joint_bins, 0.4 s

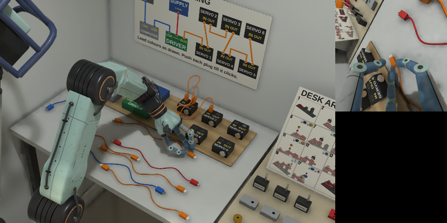R joints -6 10 109 -56 60 -60, 466 -132 35, 10 -70 -71, -15 69 -71, 27, tips 0 -22 147, 18 10 147, -19 11 147. Torso joints 56. Base. Camera -564 -673 1152, 66 40 -64, 56 -83 5

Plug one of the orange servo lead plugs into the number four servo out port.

160 124 111 199 106 51 50 128 128 128 128 128 128 128 128 128 128 128 128 128
